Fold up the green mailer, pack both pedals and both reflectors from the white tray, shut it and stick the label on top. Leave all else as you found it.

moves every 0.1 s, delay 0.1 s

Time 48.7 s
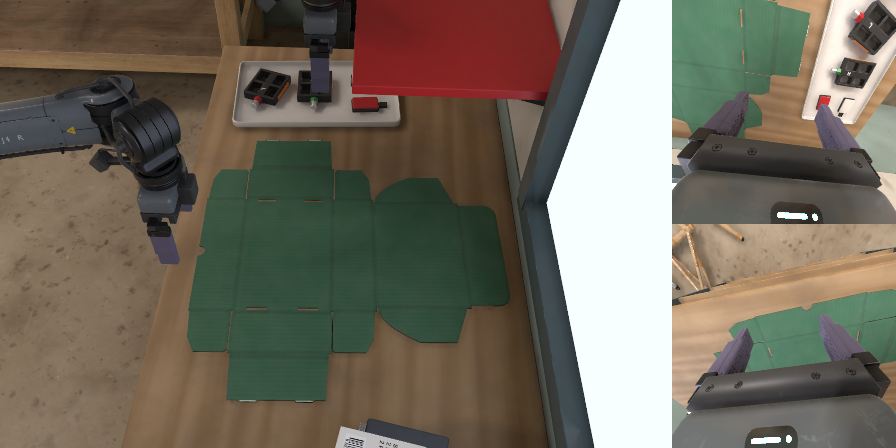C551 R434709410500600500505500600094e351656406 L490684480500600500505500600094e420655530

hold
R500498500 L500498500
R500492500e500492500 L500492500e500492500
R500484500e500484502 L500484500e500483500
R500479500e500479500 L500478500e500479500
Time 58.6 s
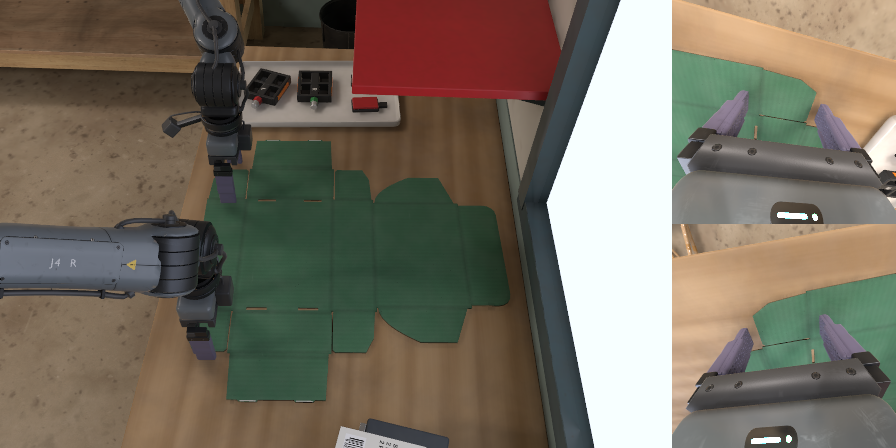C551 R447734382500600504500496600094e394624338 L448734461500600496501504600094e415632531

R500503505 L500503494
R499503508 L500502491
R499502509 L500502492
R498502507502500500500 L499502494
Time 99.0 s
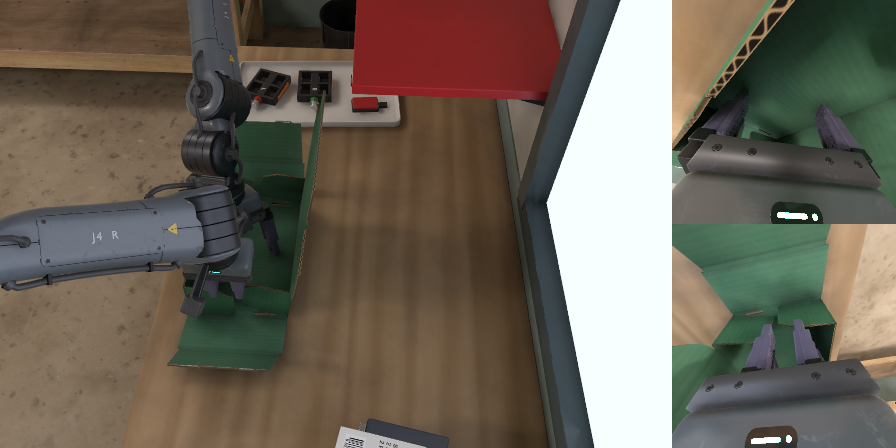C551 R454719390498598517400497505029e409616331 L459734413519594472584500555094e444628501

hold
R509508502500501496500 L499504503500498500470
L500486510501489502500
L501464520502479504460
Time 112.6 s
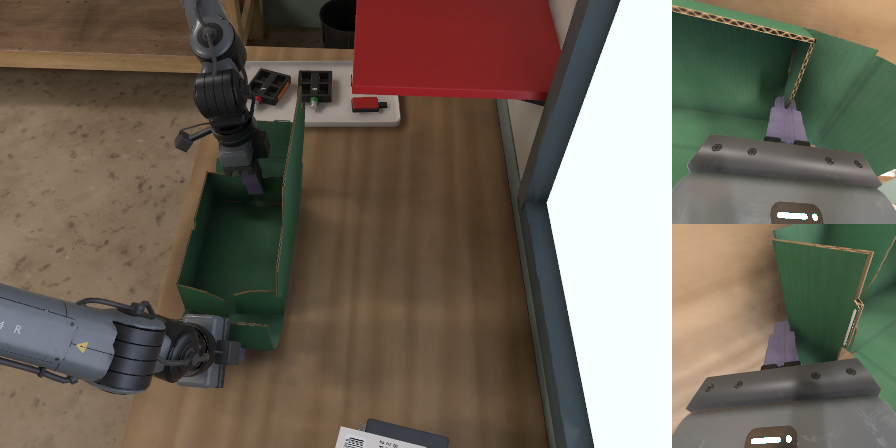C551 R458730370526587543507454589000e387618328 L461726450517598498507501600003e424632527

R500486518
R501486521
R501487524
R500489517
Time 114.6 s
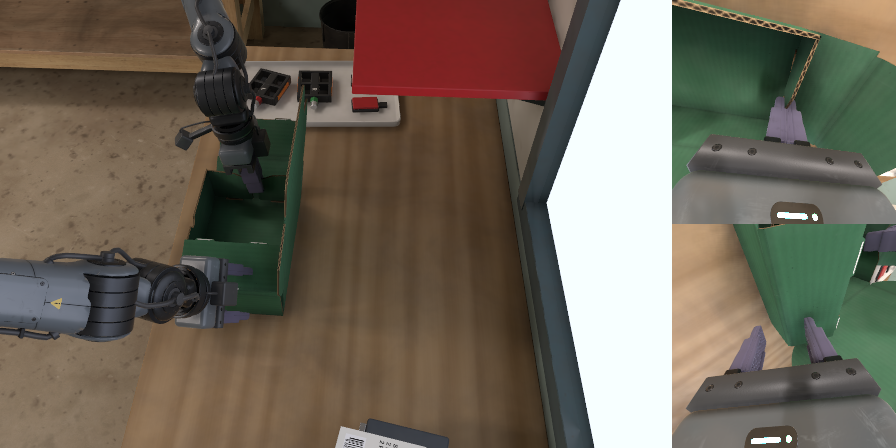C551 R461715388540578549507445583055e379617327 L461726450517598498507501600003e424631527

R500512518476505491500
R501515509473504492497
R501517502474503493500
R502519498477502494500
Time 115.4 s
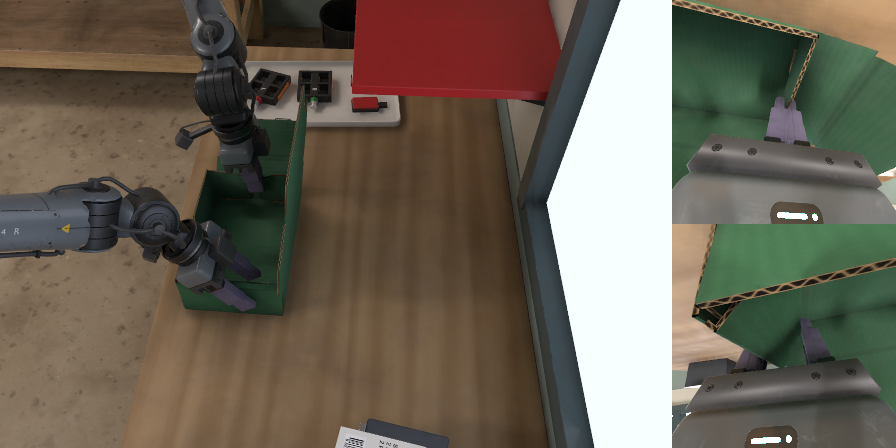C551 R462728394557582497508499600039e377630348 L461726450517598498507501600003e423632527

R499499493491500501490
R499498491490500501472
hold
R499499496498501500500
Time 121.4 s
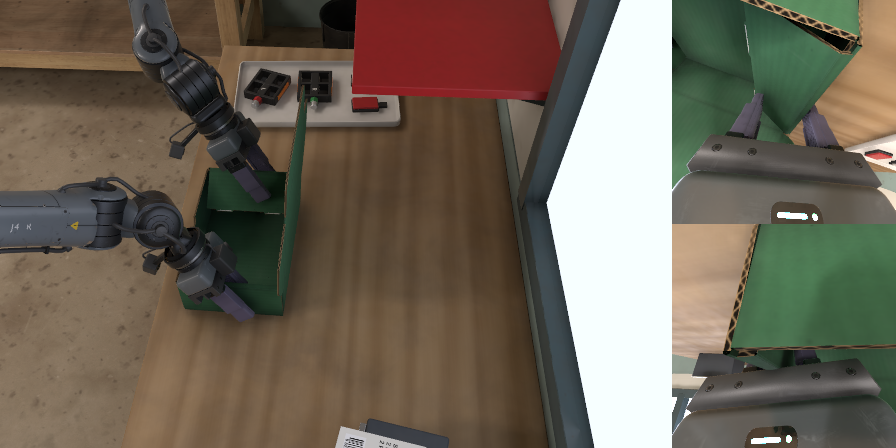C551 R461731390554583485508513599026e380631353 L466722446552583481508518598056e407633528

L503517510511500497500
L502511511508500499476
L501503509507500500463
L501499511509500500500
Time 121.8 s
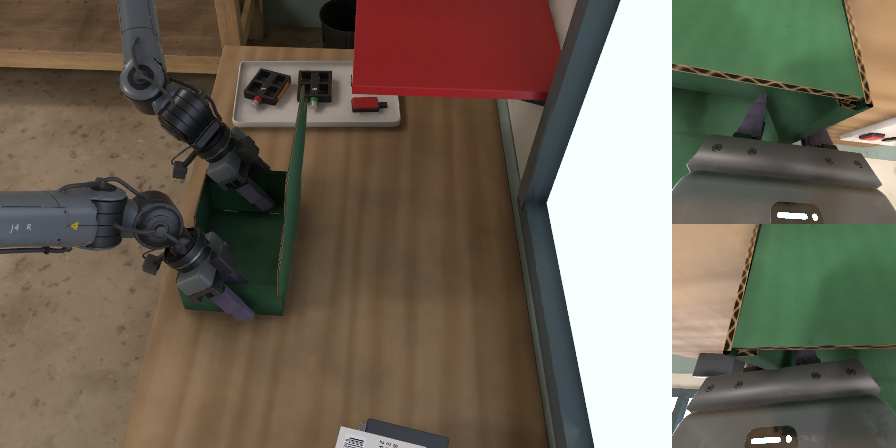C551 R461731390554583484508514599026e380632353 L467729449557582497508498600039e409636517

L501498511511500499490
L501502511510499499490
L501503508507499500490
L501501504504499500490
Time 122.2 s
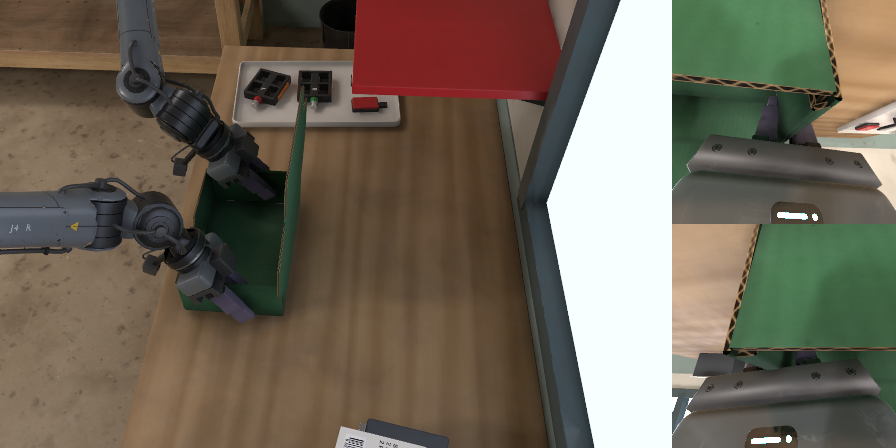C551 R461731390554583485508514599026e380632353 L467728451558581503509490599021e410636516

L501500504503499500490
L500500503503499500492
L500501503502500500492
L500501503502500500492
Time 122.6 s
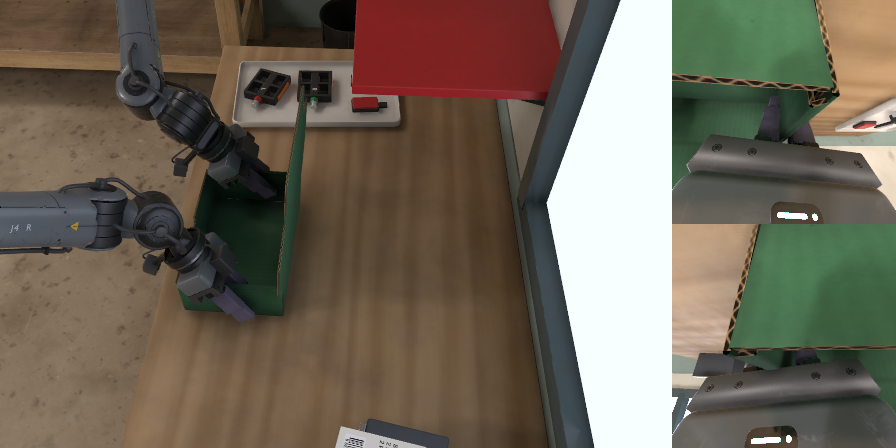C551 R461731390554583484508514599026e380632353 L467728452558581505508488599016e411636515

hold
hold
hold
L500506503
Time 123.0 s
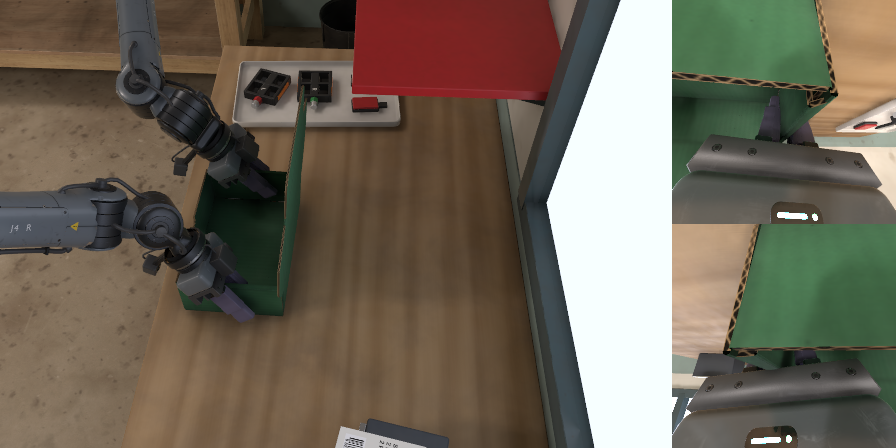C551 R461731390554583484508514599026e380632353 L467728452558581504509489599015e410636516

L500511504504499500510
L500509504505499500504
L500510505
hold
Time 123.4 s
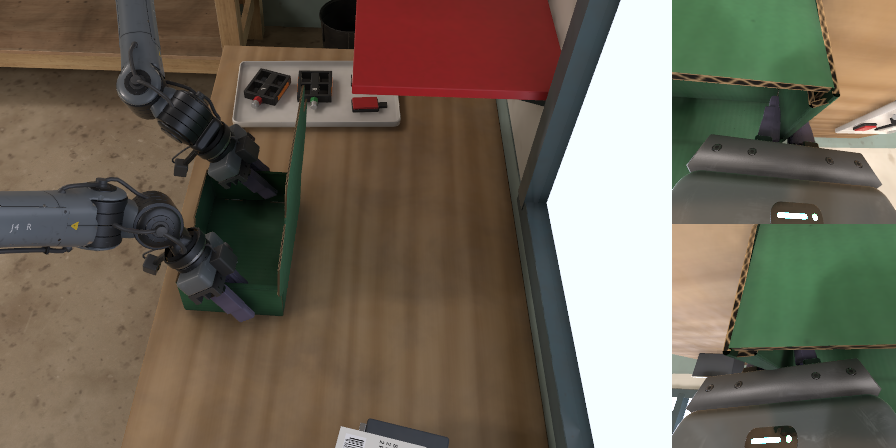C551 R461731390554583485508513599026e380631353 L467729452558582504508489599021e410636516

L501504501
L501504501
L501507503
L501510503
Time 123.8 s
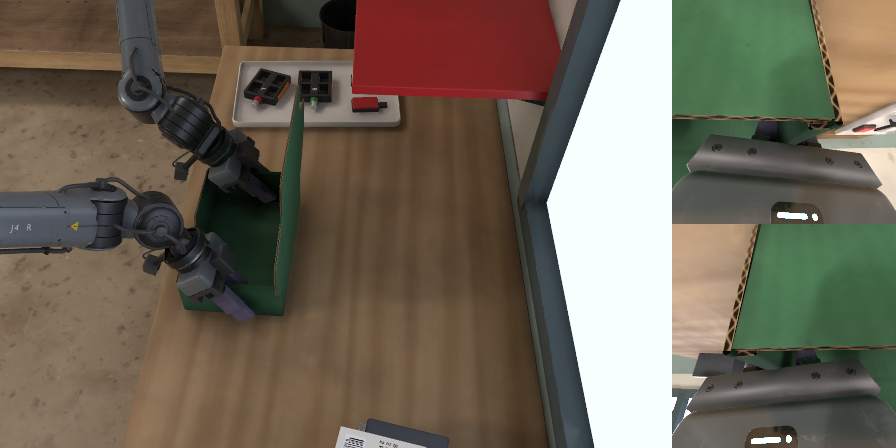C551 R461731390554583485508514599026e380632353 L467731452557582506508487599020e410636514

L501512503
L502514504
L502516504
L502516504
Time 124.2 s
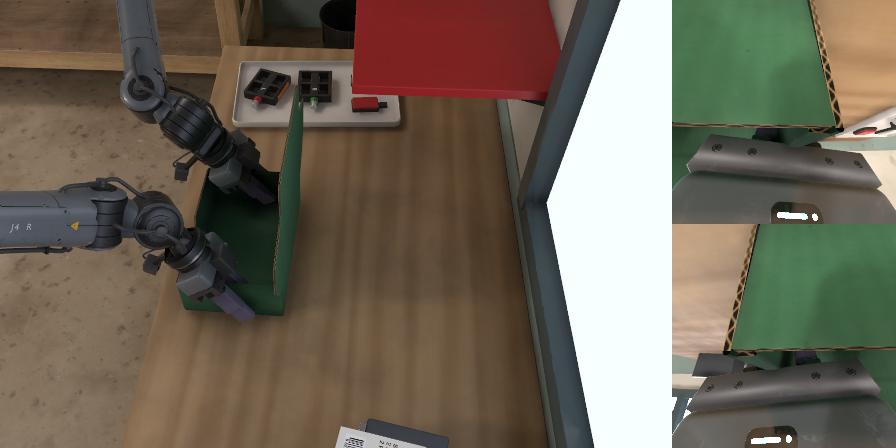C551 R461731390554583485508513599026e380631353 L467732452555583506509487599020e410636514

hold
hold
R502501501505500497510 L503504501496499495516
R502494503510500496500 L503492499491499495500
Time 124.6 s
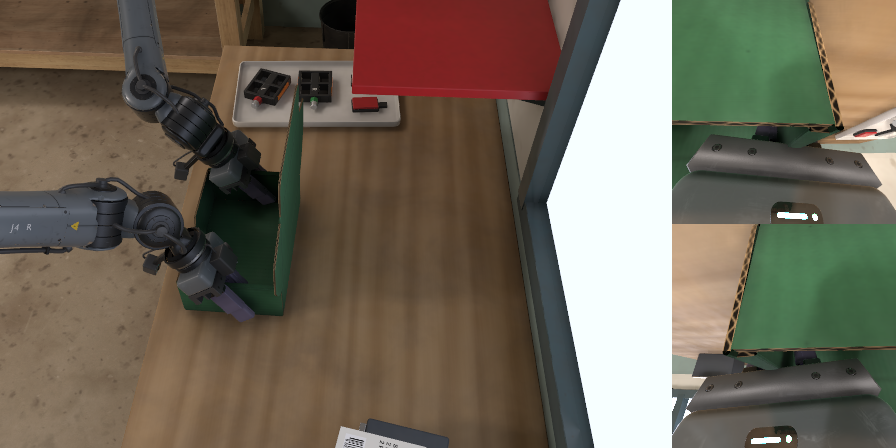C551 R461731390554583486508512599026e380631352 L466732452553584505509488599020e410636514

R499481502507500496500e492491482 L500479499493499495500e498496518
R494469502 L494468500e500494518
R489464499 L489464502499500497500
R485463497 L486462505
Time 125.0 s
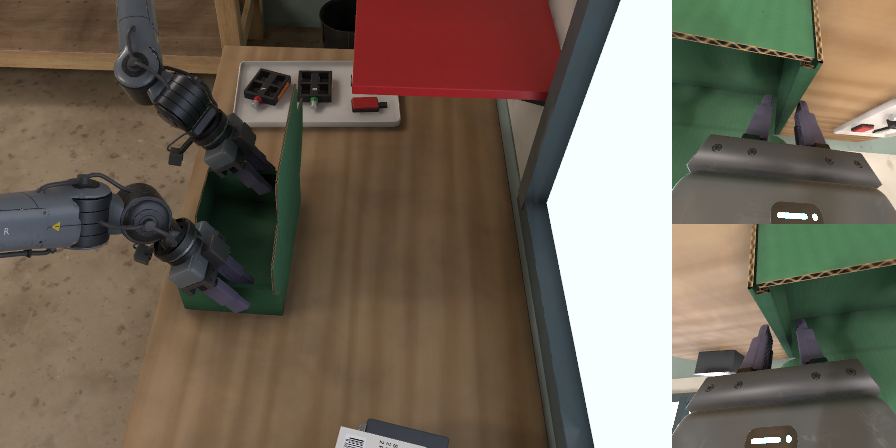C551 R460721390557582492508504600036e376628345 L465721452556583499508496600036e409635522

R484462496 L485461506
R486462493501498499503 L488464510500500500535
R491465482506486494500e479464458 L499481528500499505500e504488532
R496469471511474489503e480445443 L511498546500499510540
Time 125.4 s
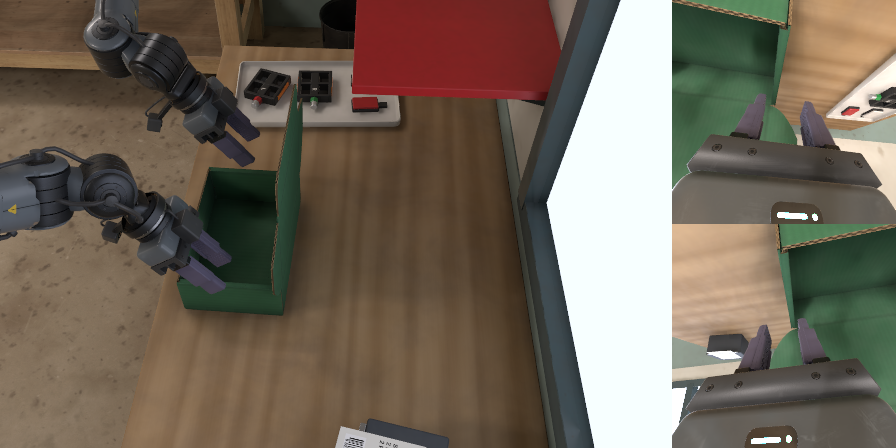C551 R453705388558581497503501600039e369621335 L459706457556583498508497600057e407633530

R497471470514470488500e495438443 L517505552500499511530
R497472475514470490500 L518508553500498511500
R499473479513471490503 L517509550500498511500
R506473483513471489500 L516509546499499511500
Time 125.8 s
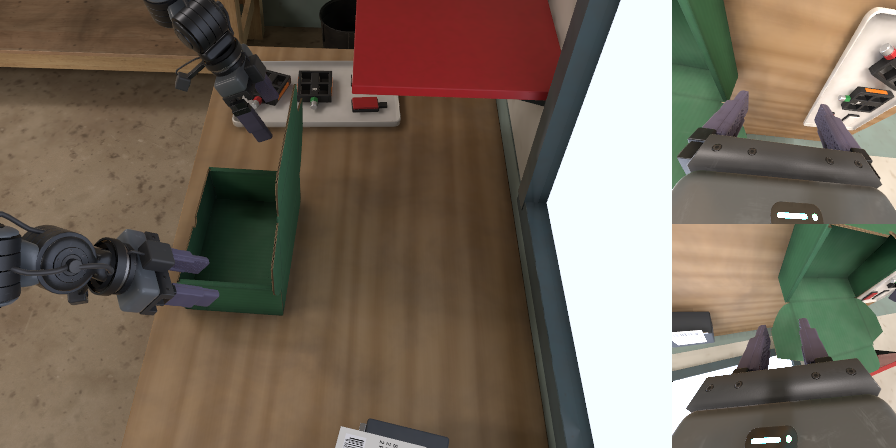C551 R452692375563568538460487591045e366596312 L467709480541591500505497600094e407623550

R512472488513470490500 L515509544499500512500
R520472495513470490500 L518511549500499513500
R527472501513470489500 L521513554500498513500
R533472508513470489500 L521513557500499513500
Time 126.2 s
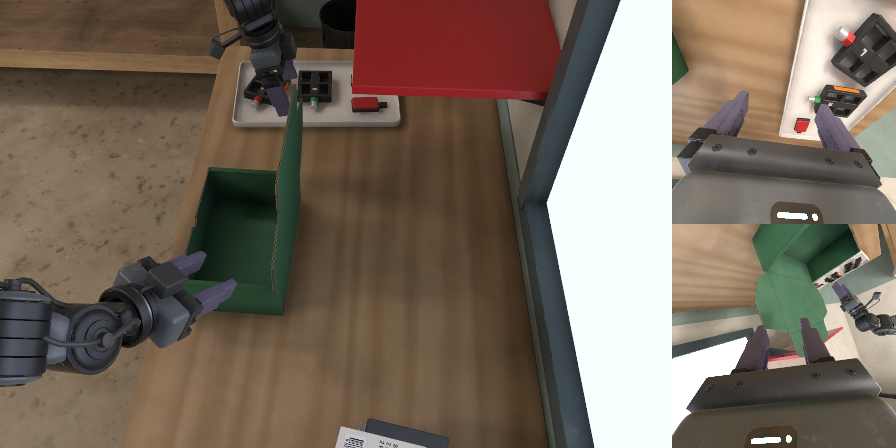C551 R459680371546547575422481560045e375587305 L474713501524597500503499600094e398621552

R536472512512472489500e554528515 L520512554500499513500e526507492
R535475512511475491500e560526520 L518510546500499512500
R530479511510478492500e567516522 L515508540500499510500
R525481509508481493500e568504522 L512507532500499509500
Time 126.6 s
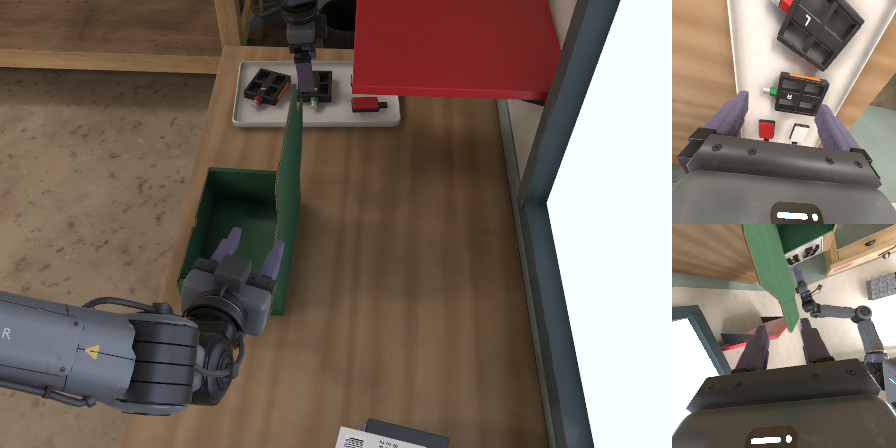C551 R473668376518527595403487521045e396597311 L483718524506600500501500600094e407624548

R515488506504489496500e544499515 L507504519
hold
hold
L499501499500500500500
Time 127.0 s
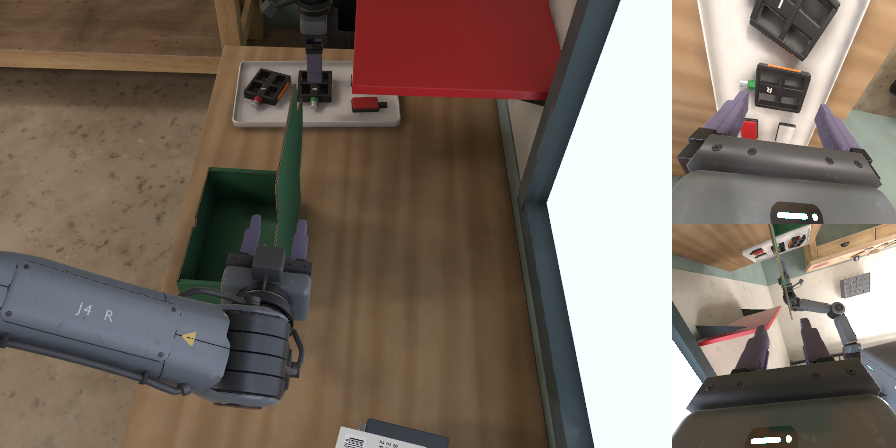C551 R478664377506521598401491508045e414598317 L485720530500600500501500600094e415624548

hold
hold
R500501500
R501501501 L500501500
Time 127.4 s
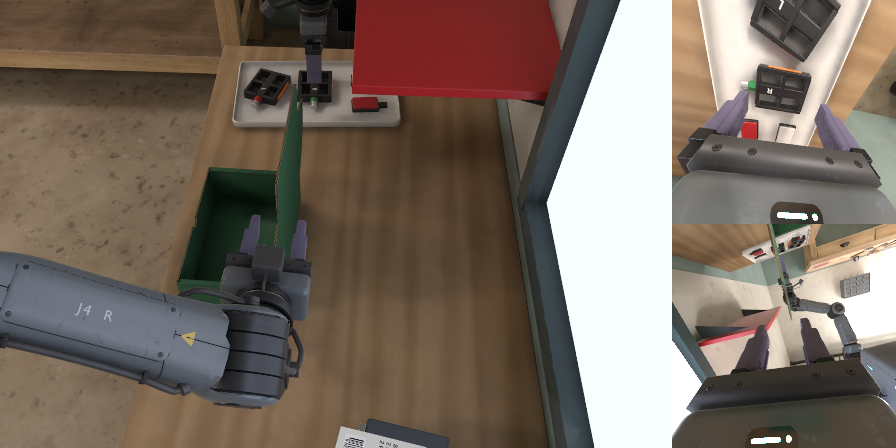C551 R478664378506521598401491508045e414598317 L485720530500600500501500600094e415624548

hold
hold
L502502499
L513513498
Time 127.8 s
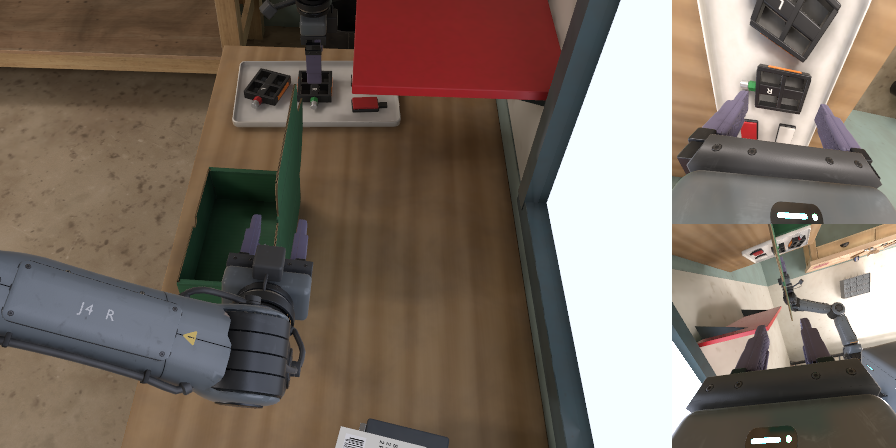C551 R478664378506521598401492508045e415598317 L485720530500600500501500600094e415624548

L523524498500501500500
R501500499 L518526498
L506523500500500500481
L498517501
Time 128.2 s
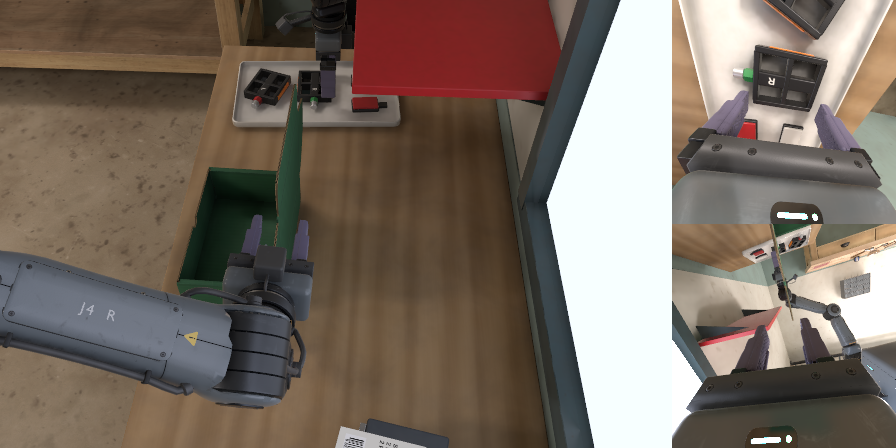C551 R479664378506521598401492508045e415598317 L492730529500600500502500600094e424625543

L499510500
hold
L500501500
hold
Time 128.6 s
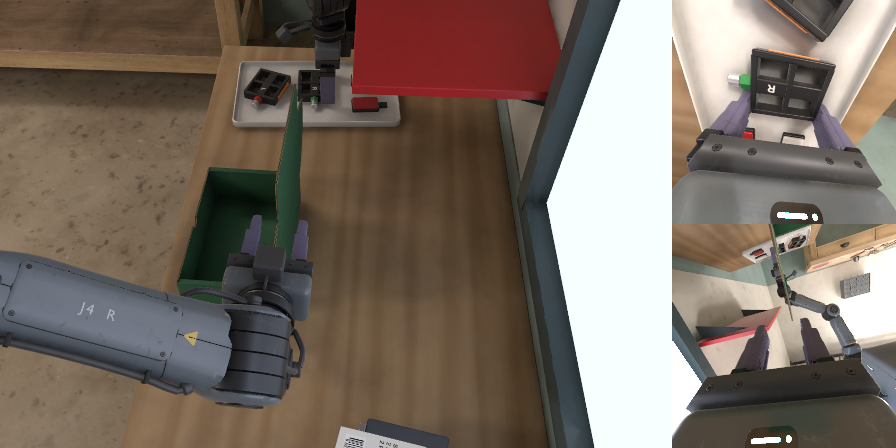C551 R478664378506521598401492508045e415598317 L492733529500600500501500600085e425625541

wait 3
L496486501
L491471499
L482469492500495500500
L475474479500489500500
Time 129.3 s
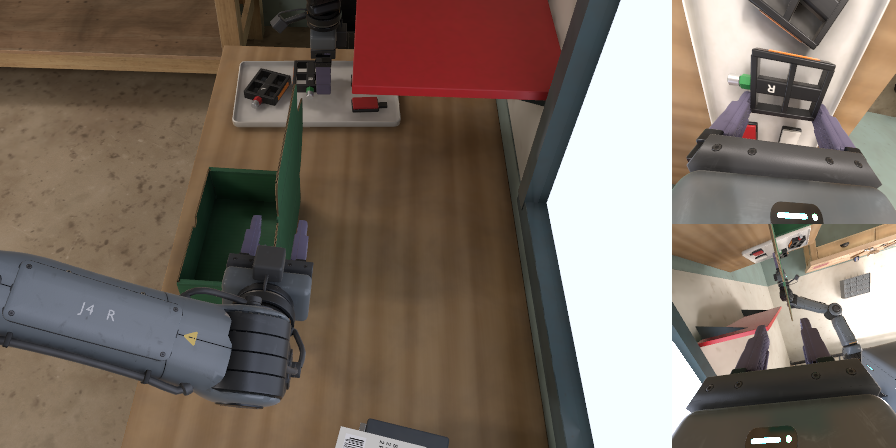C551 R479664378506521598401492508045e415598317 L489725529500600500500500600085e421625544

L473482463500482500500
L475488452500476500500
L477491448500474501500
L478491448500474501500
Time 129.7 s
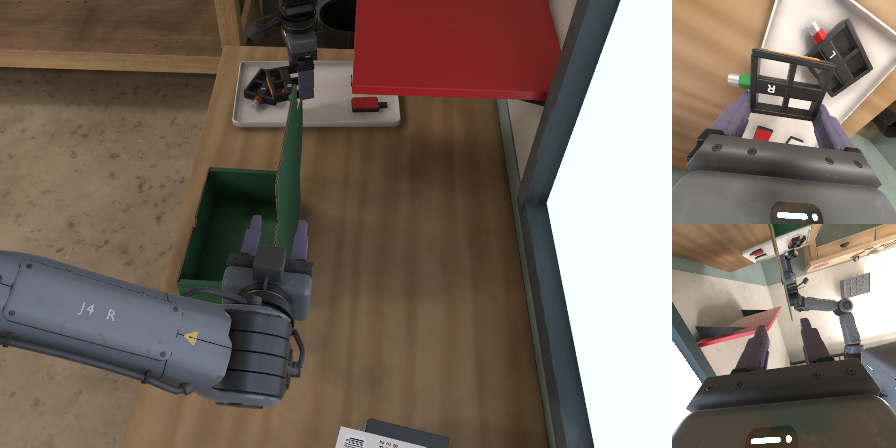C551 R478664378506521598401492508045e415598317 L477718512500600500470500595085e406629539

L478491448500475500500
L478492448500475500500
L480492449499474500500
L483493449499474500500
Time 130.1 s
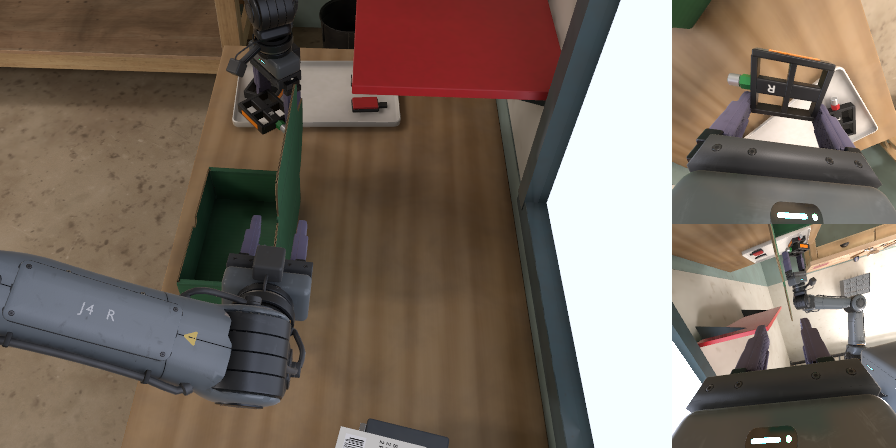C551 R478664378506521598401491508045e415598317 L468714489500600500435500576085e395633525

L485494447500475500500
L487494443500475500500
L491495442499475499500
L494496442499474499500
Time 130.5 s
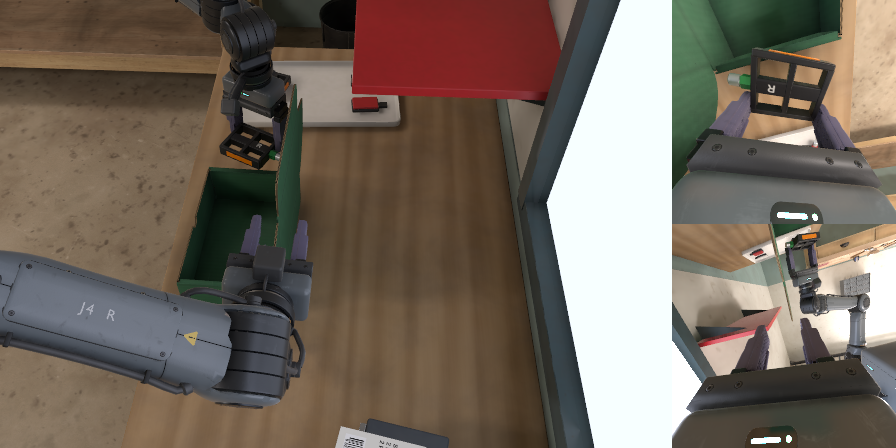C551 R478664378506521598401491508045e415598317 L461711464500600500411500545085e392634519

L495497443500474500500
L496497447500476500500
L498498468499486500500
L499499490499496500500
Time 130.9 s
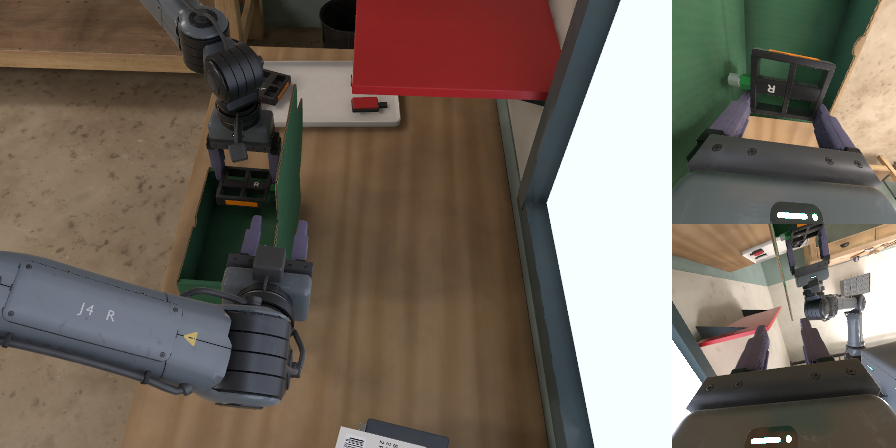C551 R479664377506521598401492508045e415598317 L459710441500600500400500509085e401637510

hold
L500500501
L501503500
L500520500e509500499
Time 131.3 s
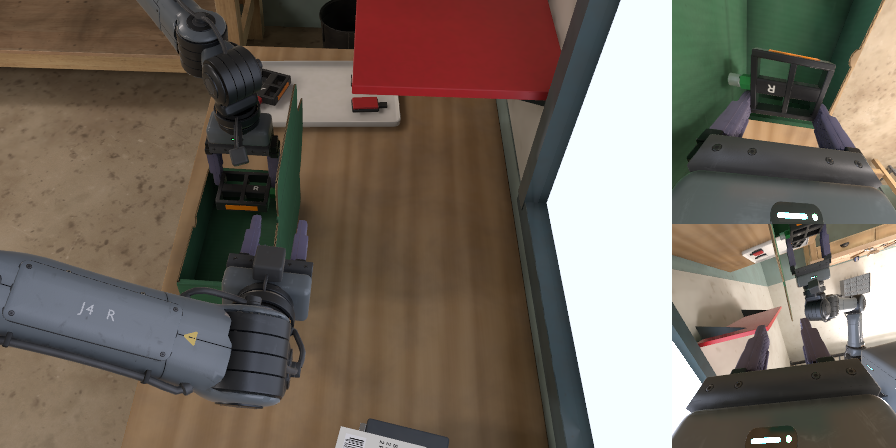C551 R478664378506521598401492508045e415598317 L459710440500600500400500508085e402637508

L500539499e514501495
L501547499
L500544499
L500530500
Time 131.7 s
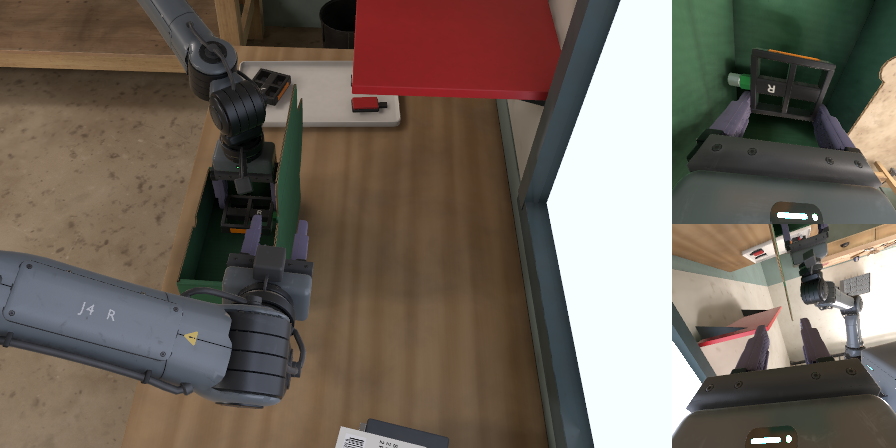C551 R478664378506521598401492508045e415599317 L459728440500600500400500508085e407637506

L500514501500500500510
L500505500
hold
hold
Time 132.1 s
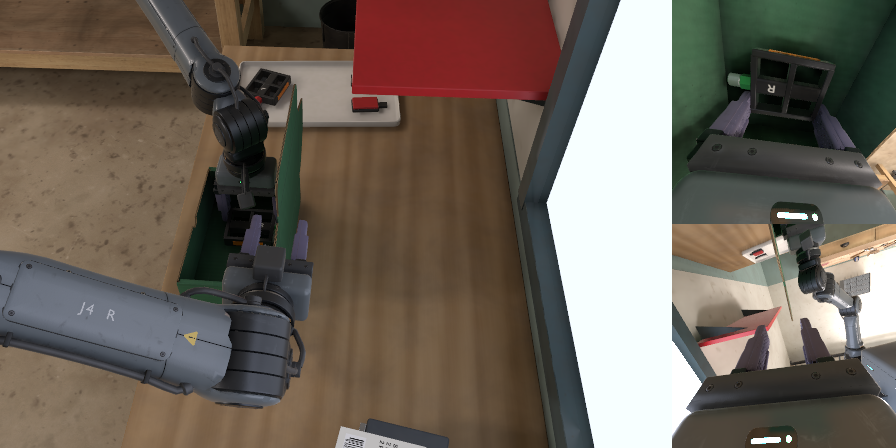C551 R479664378506521598401492508045e415598317 L459734440500600500400500508086e409637503

hold
hold
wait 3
L500480500
L500460501
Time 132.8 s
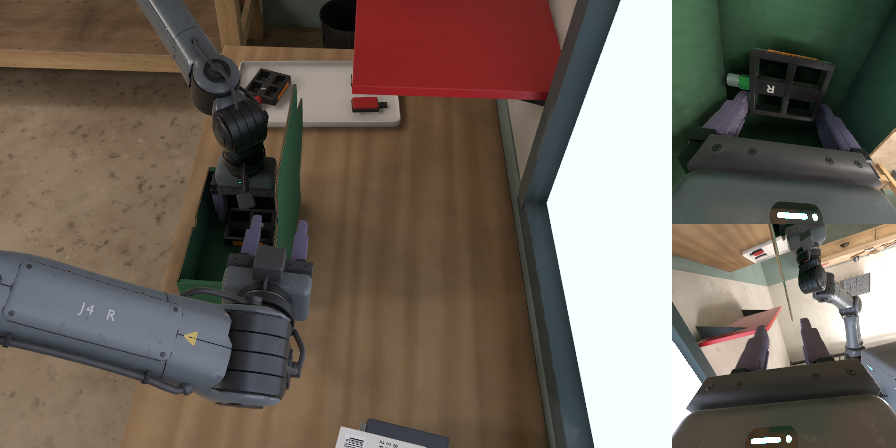C551 R479664378506521598401492508045e415598317 L459734440500600500400500508094e409637503

L500454505
L500457511501500500500
L499469527503502500500
L498484544506504499497
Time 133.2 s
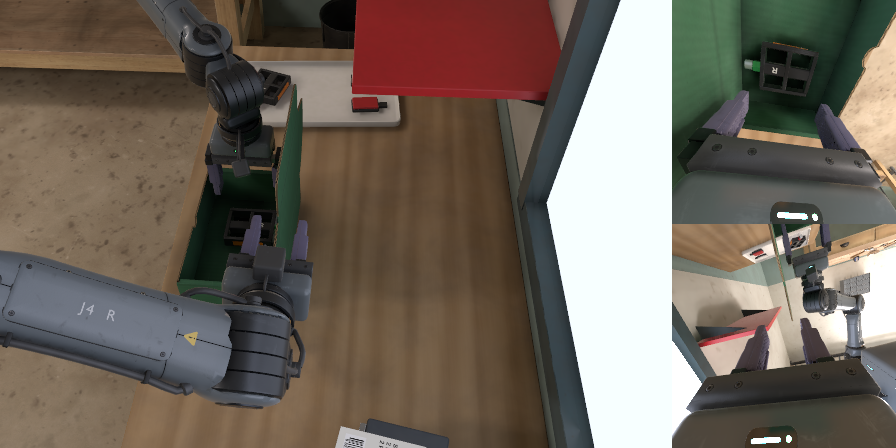C551 R478664378506521598401492508045e415598317 L459715442500600500400500508094e403637509

L498496557508505499500
L498501562508505499495
L497504564508505499500
L497505564508505499500
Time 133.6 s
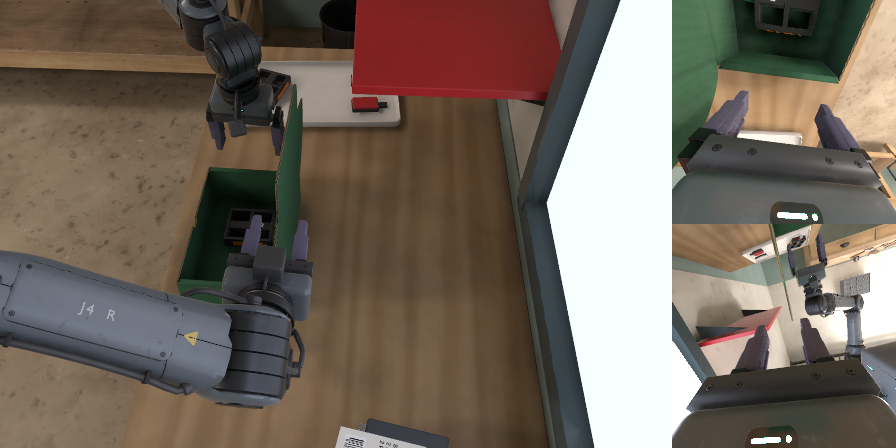C551 R479664378506521598401492508045e415598317 L458711465502599510401501515094e397634524

L498505562508505498500e498485539
L499506560508506498500
L500506561508505498500
L498507560508505498500
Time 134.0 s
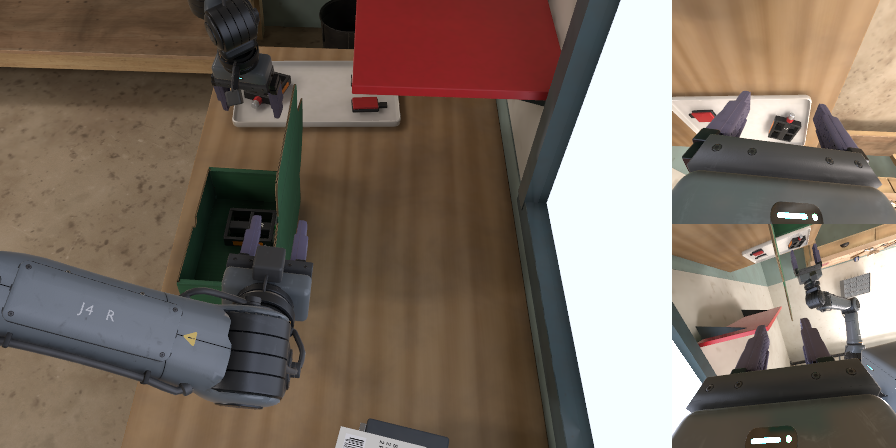C551 R479664378506521598401492508045e415599317 L457714493506597522403501524089e395627541

L498508561508505498500
L498508561507505498500e507475535
L498507561507505498500
L498506557507505498500
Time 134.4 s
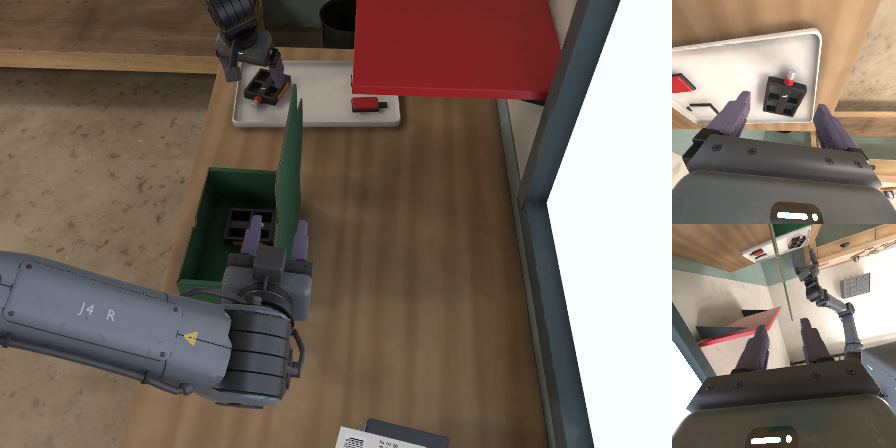C551 R478664378506521598401492508045e415599317 L456717520511594532405501531089e397617557

L499504534504503499500
L500502511
hold
hold
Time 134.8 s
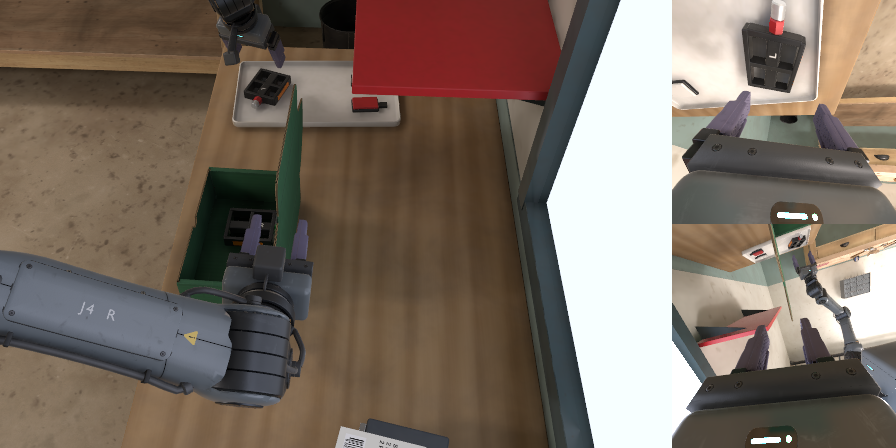C551 R479664378506521598401492508045e415599317 L456719536515592537407500536089e399611565

hold
hold
L500499498
L499499498
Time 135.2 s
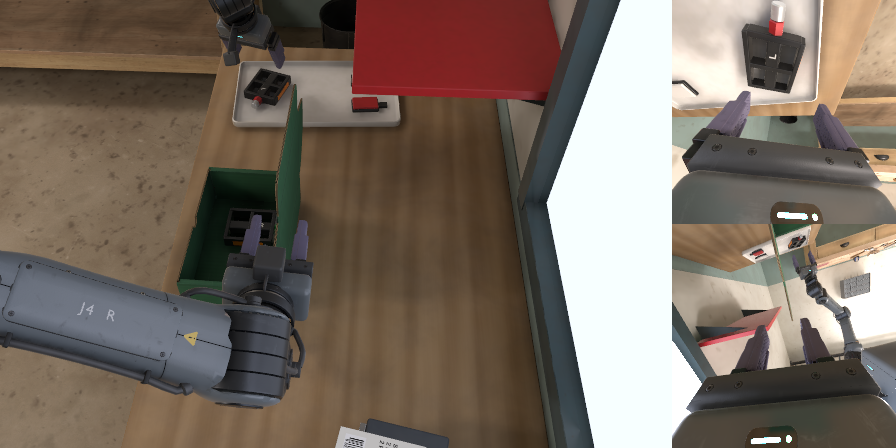C551 R479664378506521598401492508045e415599317 L456719536514592538407500536089e399611564

hold
hold
hold
L513513500501501500500
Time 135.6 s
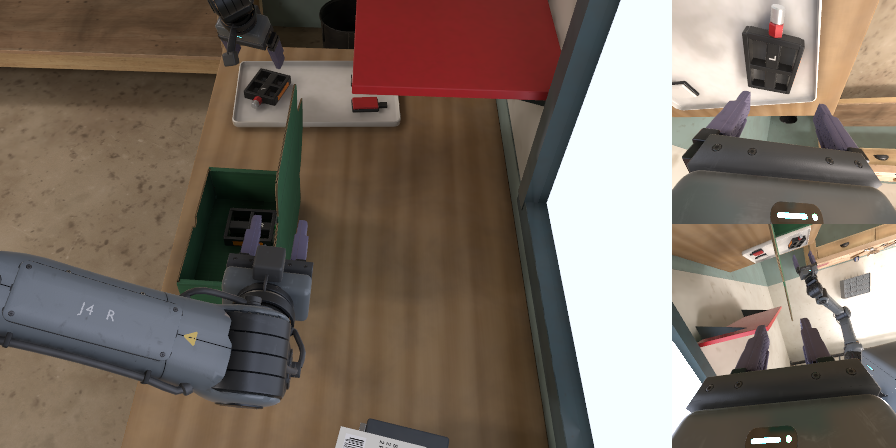C551 R478664378506521598401492508045e415599317 L456719535514592538407500536089e399611564

L524526499
L519527497
L505523499499501500475e512509490
L498517501
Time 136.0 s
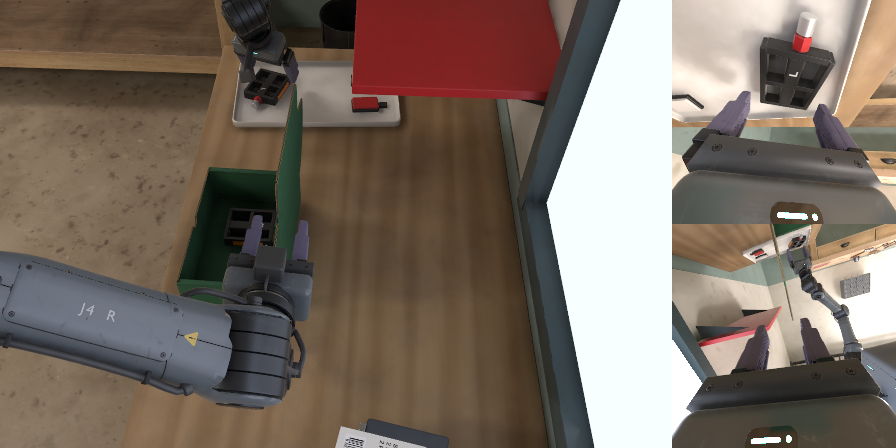C551 R479664377506521598401492508045e415599317 L463729535515591538407500537089e404617558

L500509501
L500504499
hold
hold
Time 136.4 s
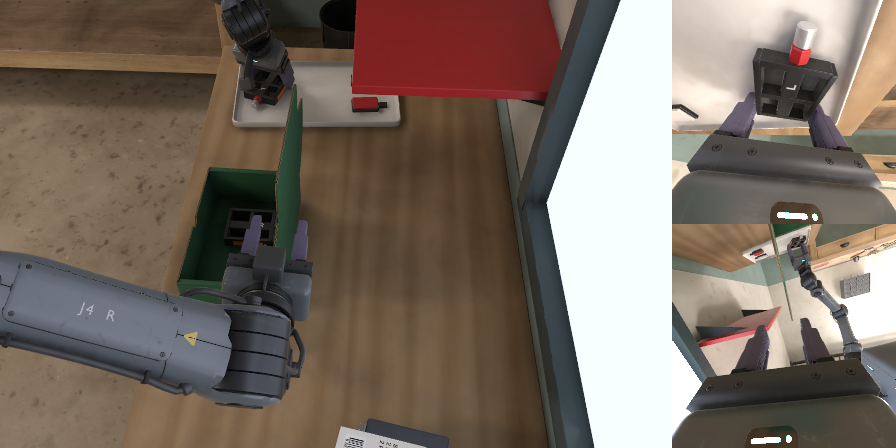C551 R478664378506521598401492508045e415598317 L462732535515591537407500537072e406618557

hold
L500500500500500500492
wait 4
L500500501
hold
hold
hold
L496485500
L491470499
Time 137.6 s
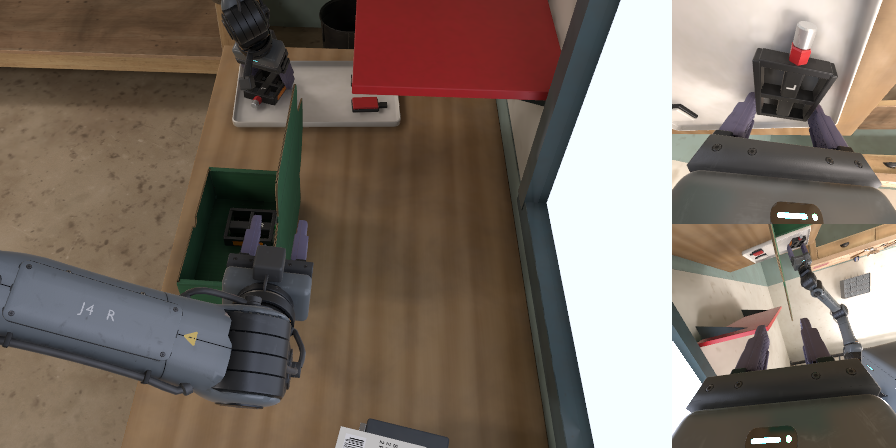C551 R478664378506521598401492508045e415598317 L462732535515591537407500537072e406618557

L487468490501503500500
L487473475501508500500
L494481458500512500500
L502488447500515500500e529505495
